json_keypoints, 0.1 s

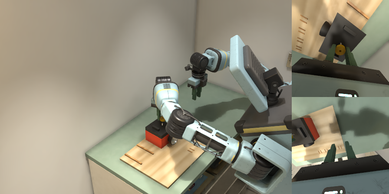R 510 -114 1076, 1 2 -100, -16 -99 -2, 30. L 599 82 1017, 1 1 -100, 98 18 1, 30. Base. Camera -110 1240 2031, 48 -69 -54, -83 -56 -3
{"right": {"points": [509.4, -116.5, 1195.5, 514.0, -89.6, 1076.0, 506.2, -139.0, 1075.0]}, "left": {"points": [598.3, 80.4, 1136.7, 624.0, 86.1, 1017.0, 574.9, 77.3, 1016.4]}, "base": [0.0, 0.0, 0.000]}

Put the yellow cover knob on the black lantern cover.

{"right": {"points": [509.3, -117.1, 1195.2, 514.1, -90.1, 1075.8, 506.4, -139.5, 1074.7]}, "left": {"points": [598.1, 85.6, 1128.9, 609.1, 88.8, 1009.0, 589.1, 85.2, 1008.8]}, "base": [0.0, 0.1, 0.000]}
